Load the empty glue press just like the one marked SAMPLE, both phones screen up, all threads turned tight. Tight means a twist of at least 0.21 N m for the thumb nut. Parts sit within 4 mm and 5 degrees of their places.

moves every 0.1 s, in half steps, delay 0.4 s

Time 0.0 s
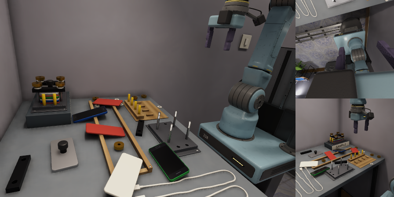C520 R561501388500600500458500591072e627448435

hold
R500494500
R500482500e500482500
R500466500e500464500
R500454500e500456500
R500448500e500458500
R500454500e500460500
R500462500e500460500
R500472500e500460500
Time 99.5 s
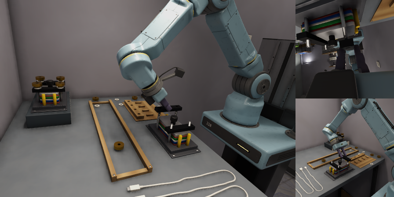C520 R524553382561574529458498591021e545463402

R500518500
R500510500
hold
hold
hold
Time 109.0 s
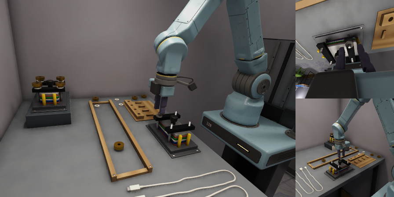C520 R517554379501600500458500591028e565446409

R441530578
R441528582
R441528580
R441528580
R441530578500500502500
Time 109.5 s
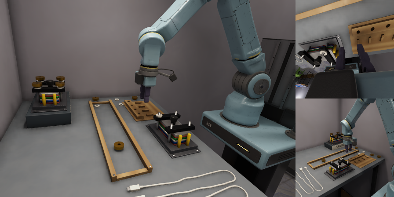C520 R502555398501600500458500591028e559447418

R441532578
R445532574500500502505
R462536554
R478538532
R492524512
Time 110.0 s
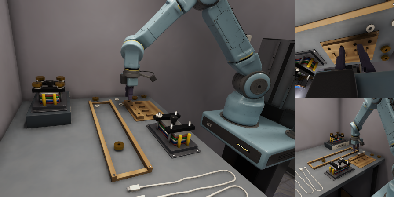C520 R485563420500600500458500591028e546456428

R498508502
hold
hold
hold
hold
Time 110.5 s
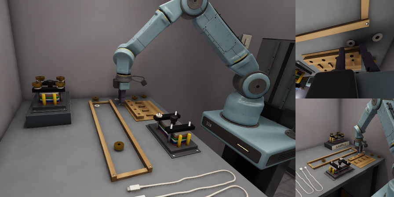C520 R478571431500600500458500591033e538465435

hold
R500510500
R500522500
R500524500
R500520500
R498512506
R496504508
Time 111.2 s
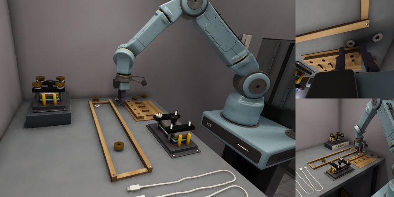C520 R478572431500600500458500591033e537466435

hold
R500500502
R500500502500500500479
hold
hold
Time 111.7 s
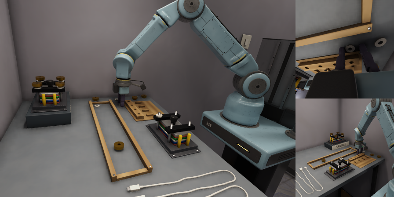C520 R477576432500600500458500591033e535468435

hold
hold
hold
hold
R500500500500500500490
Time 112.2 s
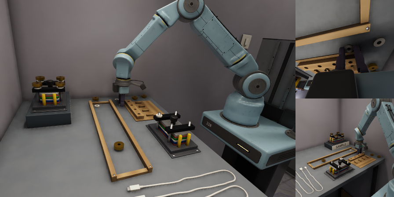C520 R477576432500600500458500591020e535468436

hold
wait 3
R500486500
R502470498
R518454484
R538450466
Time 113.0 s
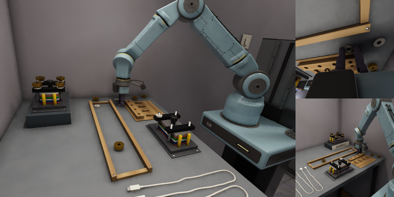C520 R477576432500600500458500591019e535468436

R556456452
R568470443
R572476441
R572476439
R572476439
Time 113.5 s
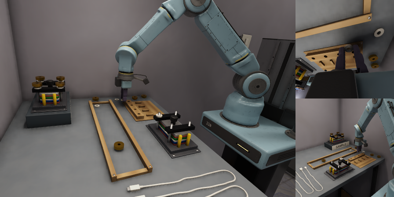C520 R481567428499600500458500591019e541461433

R570476439
R570476441
R572476441
R572476439
R570476439
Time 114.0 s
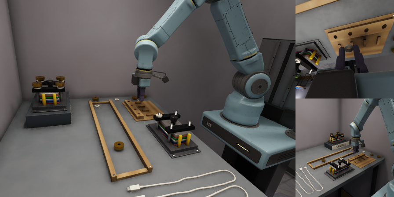C520 R501560412499600500458500591019e556449425

R570476441
R568480445
R550496458
R528512474
R512514488
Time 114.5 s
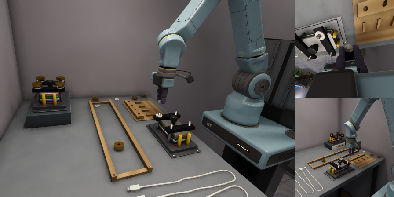C520 R523552394500600500458500591019e574440416

hold
hold
R500500500
hold
hold
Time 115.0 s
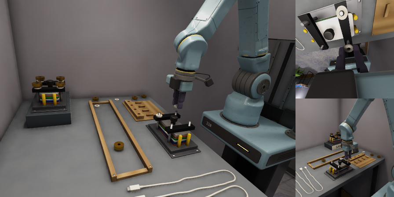C520 R533552386500600500458500591019e577439414

hold
R500510500
R500518500
R500522500500500498500
R502522500
R500522500
R500518500
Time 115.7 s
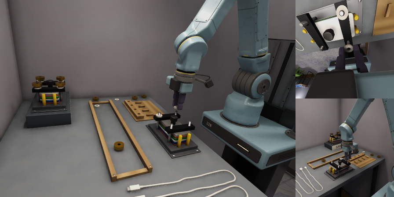C520 R533554386500600500458500591019e576439413

R500510500
hold
R500500500
hold
R500500500500500500510
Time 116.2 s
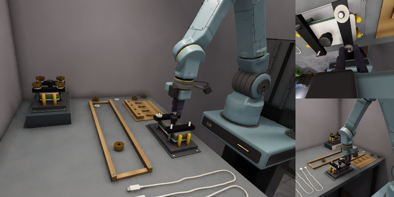C520 R533559386501600500458500591019e572441411

R500500500500500500508
hold
hold
hold
R500498498
R502494496
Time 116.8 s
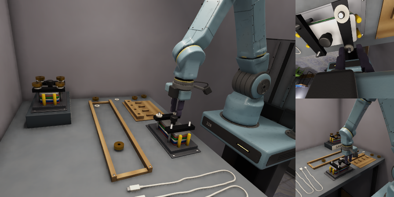C520 R533560386501600500458500591027e572441411

R502480496
R496466502500502500500
R476460522500512502500
R454464542498526502500
R438486556498536502500
R427508565500540502500e462514522
R423520569500542504500
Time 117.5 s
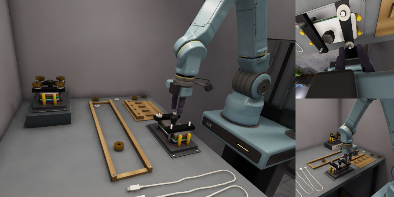C520 R533555385501600500459500591027e575440413

R425522569500542504500
R425522567500542504500
R425522567502542504500
R427522567502542504500
R425522567502542504500
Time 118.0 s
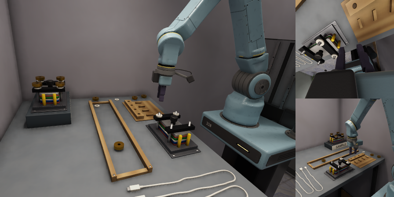C520 R515553401498600499490501600027e569442419

R423522569502542504500
R425522569502542504500
R425522569502542504500
R425522567502540504504
R425524569502542504500
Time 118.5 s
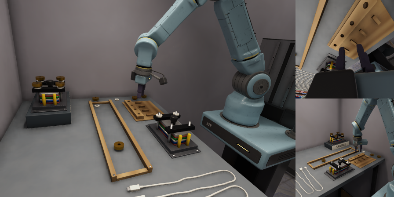C520 R495559419495600502530500595027e555450422

R429526565502540502505
R448528550502530502500
R468528532502520502500
R484518516
R494506504
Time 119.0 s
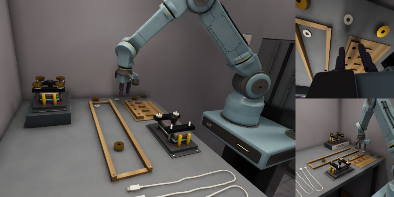C520 R474565438493600506565500576031e540463425

hold
hold
hold
hold
hold
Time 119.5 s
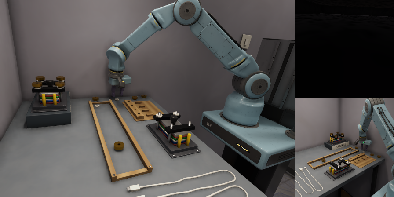C520 R465571446494600508577500564033e532471427

R498512500
R498524500
R498526502
R500520502
R504512504
R506504506
R506500506
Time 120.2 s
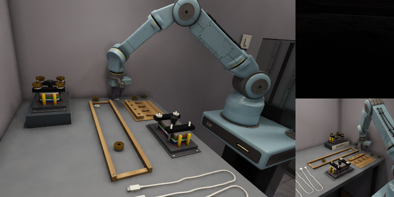C520 R465574446494599508577500564033e531474427

R502500502
hold
R500500500500500500479
R500500500
hold
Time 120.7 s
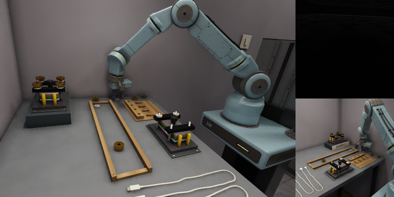C520 R466576447493599508577500564033e531474428

hold
hold
hold
hold
hold
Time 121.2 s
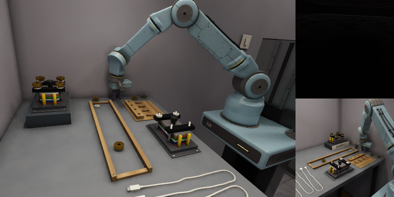C520 R466576447493599508577500564021e531474428

R500488500
R504476496
R518464472
R534460446
R547464426
R553474418
R555478416
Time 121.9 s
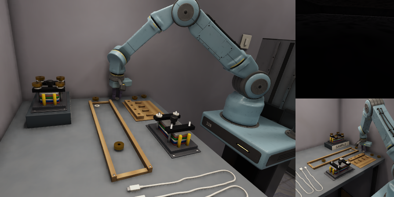C520 R466573447493599508577500564020e532472428

R555478414
R555478414
R555478414
R555476412
R555476412
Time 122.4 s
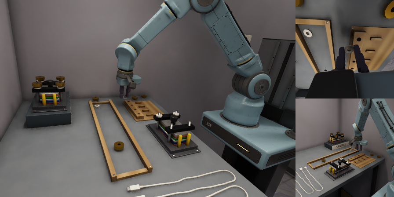C520 R479565428493599508577500564020e543460416

R555478416e550476468
R557478414e550478472
R555478414
R555478414
R555480414
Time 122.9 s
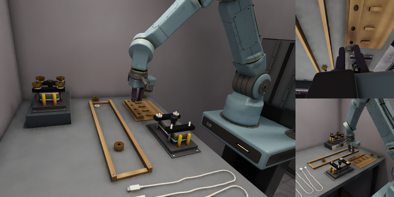C520 R494558404493599508577500564020e557452403

R555482414
R555484412
R553488416
R538502438
R524516460
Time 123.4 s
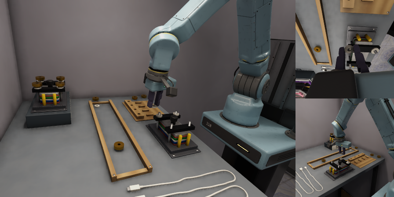C520 R510552381493599508577500564020e571447395

R510514482
hold
hold
R500502500
hold
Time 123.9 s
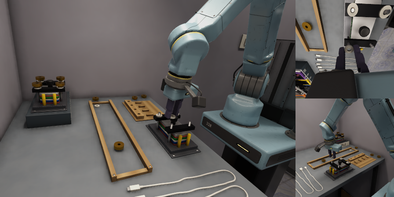C520 R522552362494599508577500564020e579447387

hold
hold
R500510502
R500522502498500500500
R500524500
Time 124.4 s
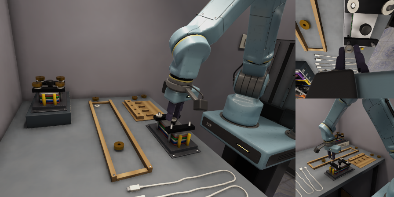C520 R522552361494600508577500564020e579447387

R502522500
R500520500
R500518500
R500512500
hold
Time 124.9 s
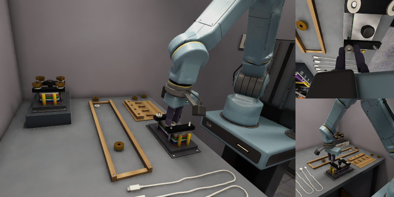C520 R522557361494600507577500564020e577448386

hold
R500500500500500500510
R500500500500500500507
hold
hold
R498500500
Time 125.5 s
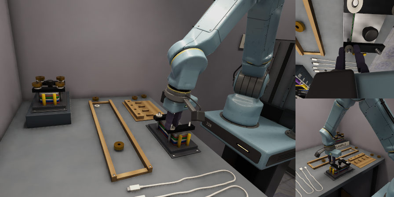C520 R523560361494600507577500564020e575450384

R496498498
R496490496
R498480498
R486472510500496500500
R464470532500490498500
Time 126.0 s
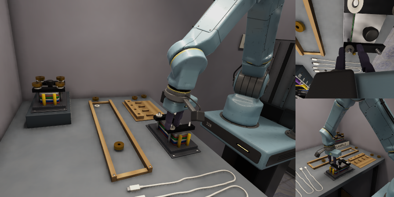C520 R522560361494600507577500564028e575450384

R442476552498486498500
R430492559498482498500
R424506563498480498500
R420514565498480498500
R421516567498480498500
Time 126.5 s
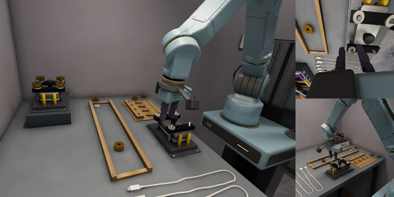C520 R516553366494600506573500568028e575448388

R423520565498482498500
R426522565498482498500
R423522565498480498500
R423520565498480498500
R421522565498480498500
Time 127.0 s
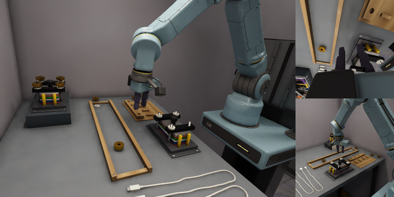C520 R495556383495600503559500581028e560452397

R423522565498482498500
R423522567498482498500
R425522565500480498497
R423522565500480498500
R434524555498484498500
